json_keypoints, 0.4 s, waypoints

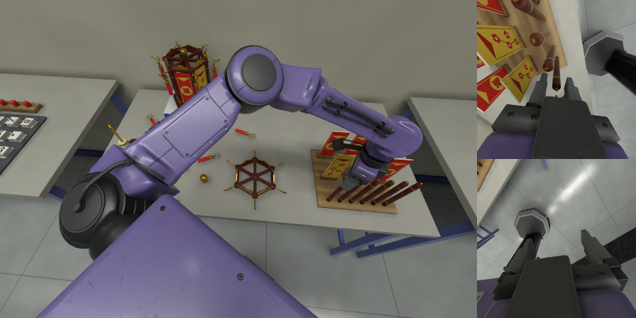R 330 -420 353, 0 0 -100, 0 -100 0, 94. L 522 -61 170, 0 0 -100, -100 -4 0, 36. Base. Head 37 57. Camera 106 42 708, 43 33 -84, 61 -80 0
{"right": {"points": [330.1, -419.9, 473.4, 330.3, -362.7, 353.5, 330.5, -476.7, 353.3]}, "left": {"points": [521.9, -60.9, 290.1, 494.3, -62.0, 170.0, 550.3, -59.8, 170.2]}, "base": [0.0, 0.0, 0.000], "head": [0.650, 1.001]}

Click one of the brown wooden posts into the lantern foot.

{"right": {"points": [329.9, -419.6, 473.5, 330.1, -362.5, 353.5, 330.3, -476.5, 353.4]}, "left": {"points": [522.2, -60.8, 264.3, 512.5, -61.2, 144.3, 532.6, -60.4, 144.4]}}
